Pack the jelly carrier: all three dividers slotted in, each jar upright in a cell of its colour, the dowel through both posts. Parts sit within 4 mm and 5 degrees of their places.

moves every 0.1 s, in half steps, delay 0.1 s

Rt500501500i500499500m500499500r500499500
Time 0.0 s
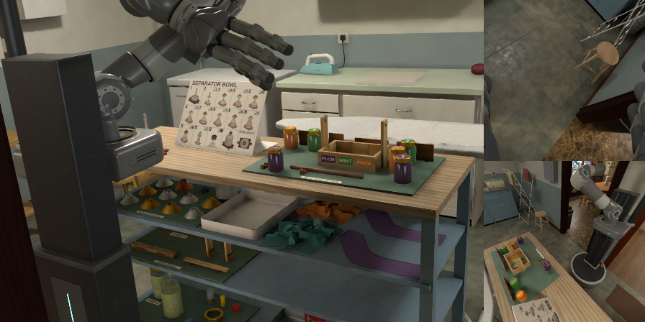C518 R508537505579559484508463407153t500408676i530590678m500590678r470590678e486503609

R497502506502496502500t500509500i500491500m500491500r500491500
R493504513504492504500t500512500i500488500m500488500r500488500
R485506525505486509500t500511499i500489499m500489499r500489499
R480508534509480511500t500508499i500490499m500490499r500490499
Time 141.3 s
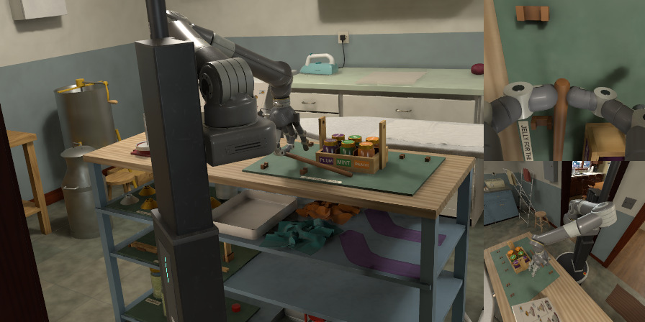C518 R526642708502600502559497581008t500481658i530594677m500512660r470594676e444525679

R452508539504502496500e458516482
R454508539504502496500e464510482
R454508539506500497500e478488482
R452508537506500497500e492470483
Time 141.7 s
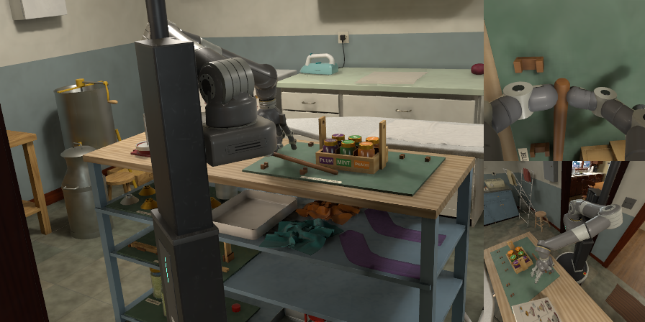C518 R514644718505600507560491580008t500481658i530594677m500512660r470594676e434528674

R456510534506502497500e499468486
R465518529e505478494
R476524520e510486501
R489530509e521488508
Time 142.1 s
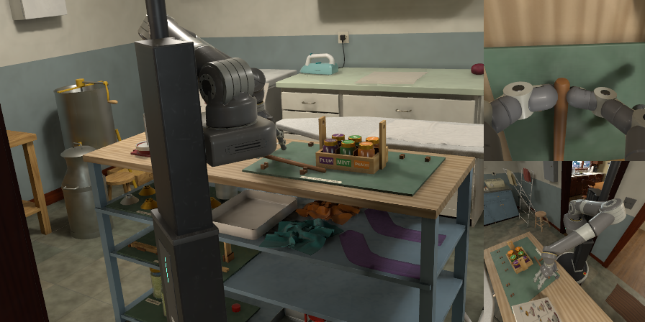C518 R507647724507599509560488579008t500481658i530594677m500512660r470594676e434523673

R498528502502500500500e525488511
R500518500e521488508
R500510498e514492505
R500504498e506498503
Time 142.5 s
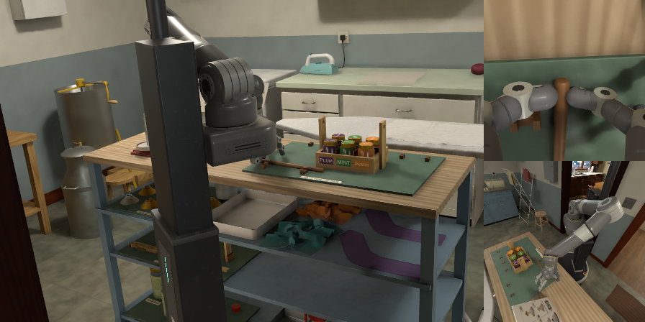C518 R506653725507599510560488579008t500481658i530594677m500512660r470594676e439521675

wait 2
R500500500t500503499m500496498
Rt500500499m500499500
Rt500498500m500502500
Rt500497500m500503500
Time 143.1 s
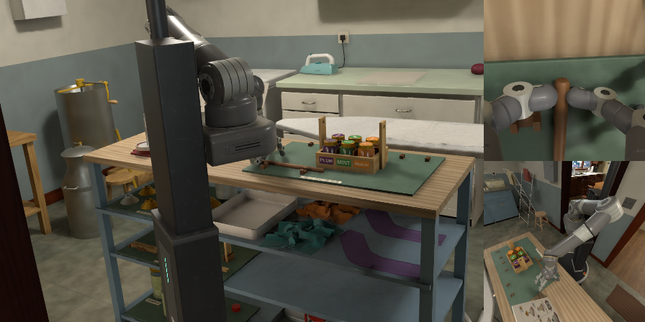C518 R506653725507599510560488579009t500481658i530594677m500512660r470594676e439521675

Rt500495500m500505500
Rt500492500i500509496m500510500r500509496
Rt500495500i500517491m500509500r500519490
Ri500517490
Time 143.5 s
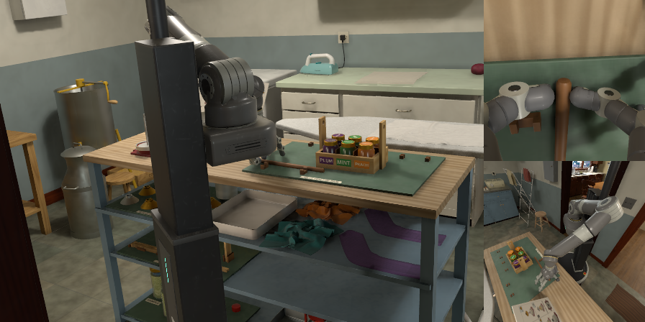C518 R506653725507599510560488579021t500475658i530599675m500519660r470598674e439521675

Ri500515490r500516490
Ri500513490r500513490
Ri500512491r500511491
Ri500508493
